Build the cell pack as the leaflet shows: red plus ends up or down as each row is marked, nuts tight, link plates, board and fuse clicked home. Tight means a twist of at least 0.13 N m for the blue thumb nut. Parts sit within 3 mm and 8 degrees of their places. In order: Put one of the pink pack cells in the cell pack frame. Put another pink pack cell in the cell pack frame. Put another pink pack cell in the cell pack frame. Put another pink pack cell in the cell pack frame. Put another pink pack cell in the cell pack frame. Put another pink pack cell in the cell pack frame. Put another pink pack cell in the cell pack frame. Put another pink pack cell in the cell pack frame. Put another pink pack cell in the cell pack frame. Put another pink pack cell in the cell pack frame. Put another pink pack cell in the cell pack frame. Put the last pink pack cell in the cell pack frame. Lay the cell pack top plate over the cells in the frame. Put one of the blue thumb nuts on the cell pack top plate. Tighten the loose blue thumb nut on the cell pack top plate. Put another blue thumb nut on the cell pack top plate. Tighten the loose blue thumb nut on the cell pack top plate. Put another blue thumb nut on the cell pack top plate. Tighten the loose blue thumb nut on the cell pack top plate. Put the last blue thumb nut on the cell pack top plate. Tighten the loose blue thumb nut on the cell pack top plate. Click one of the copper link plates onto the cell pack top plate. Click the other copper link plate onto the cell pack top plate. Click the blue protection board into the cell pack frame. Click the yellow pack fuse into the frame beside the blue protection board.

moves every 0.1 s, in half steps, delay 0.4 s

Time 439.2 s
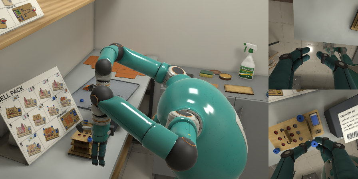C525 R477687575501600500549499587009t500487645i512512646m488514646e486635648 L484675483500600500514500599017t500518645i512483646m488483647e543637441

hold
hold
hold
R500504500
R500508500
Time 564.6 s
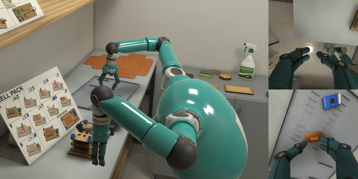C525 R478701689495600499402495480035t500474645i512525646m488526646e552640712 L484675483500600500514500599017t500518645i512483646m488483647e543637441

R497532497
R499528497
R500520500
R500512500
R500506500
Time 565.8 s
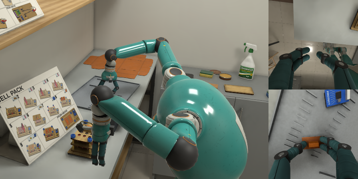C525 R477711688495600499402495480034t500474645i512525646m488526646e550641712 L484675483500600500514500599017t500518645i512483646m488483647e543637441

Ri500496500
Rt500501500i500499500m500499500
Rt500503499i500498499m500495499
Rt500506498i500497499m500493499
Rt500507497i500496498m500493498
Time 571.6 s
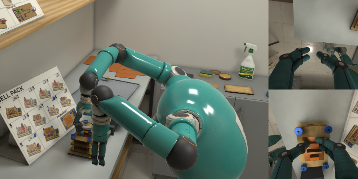C525 R461693553495600501404495528018t500482644i512512645m488522646e489626623 L484675483500600500514500599017t500518645i512483646m488483647e543637442

R497512501
R497504501
R497498501
R497494501e504490499
R500492500
R500494500t500508497i500499500
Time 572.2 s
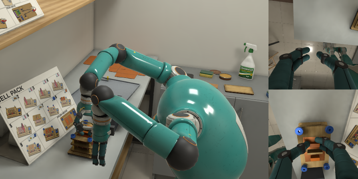C525 R462693553496600501404496528017t500483644i512512645m488523647e489627623 L484675483500600500514500599017t500518645i512483646m488483647e543637441

hold
hold
R500500500
hold
hold
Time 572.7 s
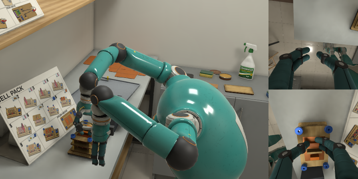C525 R462693553496600501404495528018t500482645i512511645m488522647e490626622 L484675483500600500514500599017t500518645i512483646m488483647e543637441

hold
R500500500
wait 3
Rt500506498m500493499
R500496500t500502500m500498500
R500494500t500499500i500501500m500501500
Rt500498500i500503500m500502500
Rt500497499i500504500m500503499
Rt500495499i500506500m500504499
Rt500487500i500517501m500512499
Rt500483501i500522502m500515500
Rt500486501i500519502m500510500
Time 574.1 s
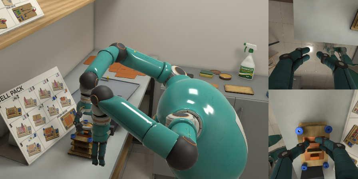C525 R462692553495600501404495528020t500481645i512512645m488524648e490625622 L484675483500600500514500599017t500518645i512483646m488483647e543637442

hold
Rt500496500i500505500
hold
hold
hold
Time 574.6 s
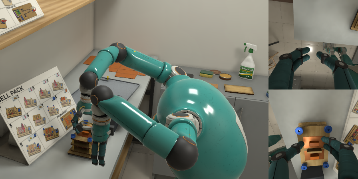C525 R462692553495600501404495528053t500465645i512533646m488537647e490625622 L484675483500600500514500599017t500518645i512483646m488483647e543637442

R499498502
R499490502
R500480506500494500500
R501472523501476498500
R502472545503454499500
R504482573504426499500e497496573
R505492594505406497500e498504596
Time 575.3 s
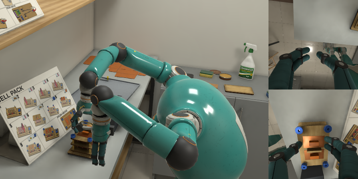C525 R461691553495600501404495528060t500461645i512538647m488538647e490625623 L484675483500600500514500599017t500518645i512483646m488483647e543637442

R505498602506396496500e500514603
R504500604505392497500e505518601
R506502605505392497500e512520599
R506500605505392497500e518524594
R506500605506392496500e523524590
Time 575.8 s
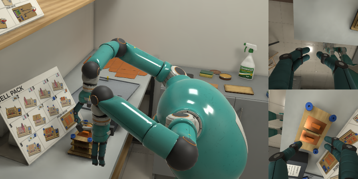C525 R462686568496600501403496475060t500461645i512538647m488538647e490624638 L484675482500600500514500599017t500518645i512483646m488483647e543637441

R504500604506392496500e530526590
R505500602503392497500e536522583
R506502603503392497500e543522581
R505500602503394497500e544524573
R505500601503396497500e547522568
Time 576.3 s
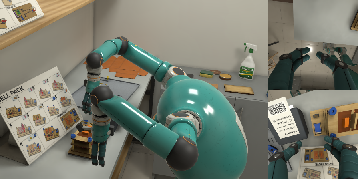C525 R464686597498600501469500405060t500461645i512538647m488538647e494630666 L484675483500600500514500599017t500518645i512483646m488483647e543637441

R504502598503396499500e553516563
R504504598503396499500e552516555
R505514596503396497500e553516551
R506526592501398496500
R504538583501404498500
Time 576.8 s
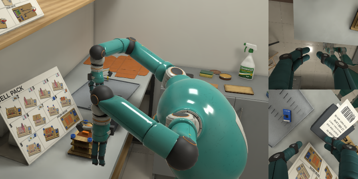C525 R466686625500600501563500423060t500461645i512538647m488538647e506636687 L484675483500600500514500599017t500518645i512483646m488483647e543637441

R502546572501412498500
R500550551501436498500
R501548530500464500500
R500538513500482500500
R501526504
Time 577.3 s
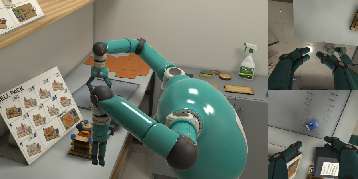C525 R468691651502600501600498506060t500461645i512538647m488538647e520641701 L484675483500600500514500599017t500518645i512483646m488483647e543637441

R500514500
hold
hold
hold
hold
